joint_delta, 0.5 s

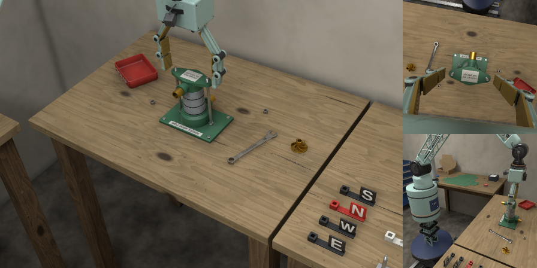R joints 0 40 92 1 48 -1, 860 9 164, 0 2 -100, -1 100 2, 150. Torso joints 145. Camera -50 -753 997, 58 48 -66, 58 -81 -8

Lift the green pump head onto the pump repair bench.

R497501503491496515467
